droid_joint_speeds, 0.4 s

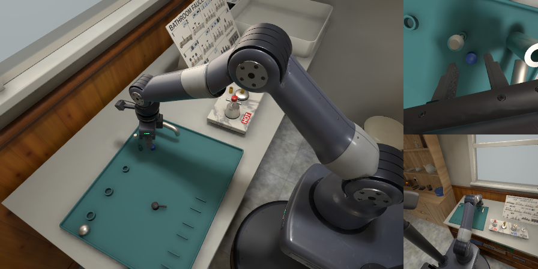R joints -6 58 60 5 55 -31, 661 80 63, 12 8 -99, 56 -83 0, 41. Torso joints 498. Base. Camera 250 404 749, 31 -50 -81, -86 -51 -2

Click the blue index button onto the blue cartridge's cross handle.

[0.00, 0.02, 0.00, 0.01, -0.01, 0.00, 0.63, 0.000, 0.000, 0.000, 0.000]
